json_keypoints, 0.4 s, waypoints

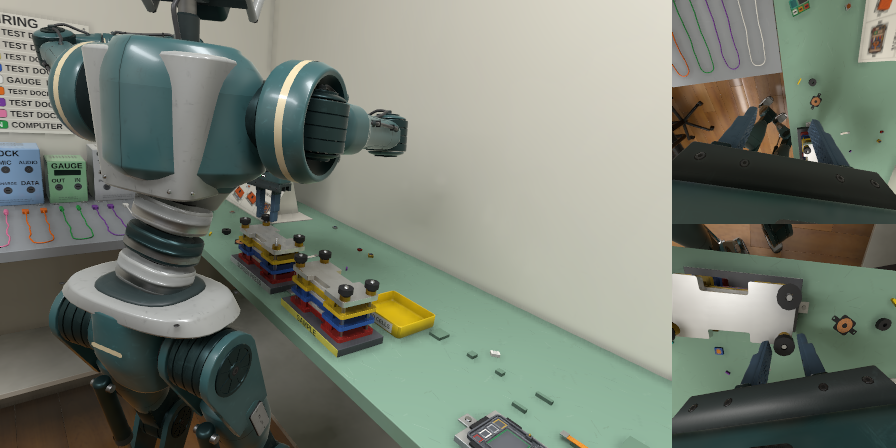R 383 46 946, 0 0 -100, 20 98 0, 37. L 400 308 1128, 1 1 -100, 64 -77 0, 72. Base. Camera -552 -512 1269, 89 35 -29, 39 -91 11
{"right": {"points": [382.8, 45.6, 1066.2, 377.0, 18.0, 946.2, 388.3, 73.4, 946.3]}, "left": {"points": [398.9, 307.8, 1247.6, 429.3, 272.8, 1127.7, 370.4, 344.1, 1127.6]}, "base": [0.0, 0.0, 0.000]}

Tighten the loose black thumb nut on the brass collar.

{"right": {"points": [382.5, 46.0, 1067.1, 399.7, 23.8, 947.1, 364.9, 68.3, 947.2]}, "left": {"points": [399.0, 307.9, 1247.3, 429.9, 273.2, 1127.4, 369.9, 343.5, 1127.2]}, "base": [0.0, -0.1, 0.000]}
